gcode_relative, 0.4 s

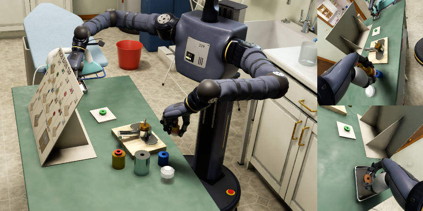R 511 -364 42, 0 0 -100, 89 46 0, 23, tips 15 25 124, 25 63 126, 6 63 125, -10 42 59, -22 40 54. L 598 295 137, 0 0 -100, -25 97 0, 22, tips 15 -27 125, 24 -64 125, 7 -64 125, -10 -43 56, -22 -42 51. Camera 1540 1026 919, -66 -57 -50, -68 73 6

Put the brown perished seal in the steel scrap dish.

T1 G91 G1 X-0.7 Y-2.8 Z-8.9 A0.0 B0.0 C-0.5 S8.1
T2 G91 G1 X0.0 Y-0.1 Z0.0 A0.0 B0.0 C0.0 S7.1
